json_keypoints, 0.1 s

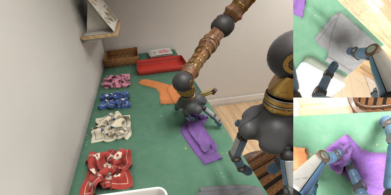R 524 -115 32, -32 -34 -88, 62 63 -47, 0, tips 0 -9 180, 115 0 177, 0 11 180, -116 0 177. L 517 361 229, 0 0 -100, -99 10 0, 35, tips 0 28 179, 146 0 157, 0 -27 178, -143 0 160. Base. Camera 768 649 644, -1 -85 -52, -99 7 -10
{"right": {"points": [562.9, -74.5, 137.8, 517.9, -121.3, 36.3, 530.3, -108.6, 27.0], "thumb": [0.0, -8.6, 179.8], "index": [115.1, 0.0, 176.7], "middle": [0.3, 10.6, 179.6], "ring": [-115.8, 0.0, 177.2]}, "left": {"points": [516.8, 361.1, 348.8, 489.6, 363.7, 228.7, 544.7, 357.9, 228.9], "thumb": [0.0, 27.5, 179.0], "index": [146.2, 0.0, 157.4], "middle": [-0.2, -27.4, 178.4], "ring": [-142.9, 0.2, 160.4]}, "base": [0.0, 0.0, 0.000]}

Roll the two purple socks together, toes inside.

{"right": {"points": [558.2, -78.9, 139.9, 517.9, -121.0, 34.5, 530.6, -107.9, 26.3], "thumb": [0.0, 19.0, 158.8], "index": [118.2, 0.0, 175.7], "middle": [0.3, -28.1, 148.2], "ring": [-118.2, 0.0, 175.7]}, "left": {"points": [516.9, 361.4, 348.6, 489.8, 363.9, 228.5, 544.8, 358.2, 228.7], "thumb": [0.0, 27.8, 178.3], "index": [146.4, 0.0, 157.6], "middle": [-0.3, -27.3, 178.5], "ring": [-146.4, 0.2, 156.9]}, "base": [0.1, 0.0, 0.000]}
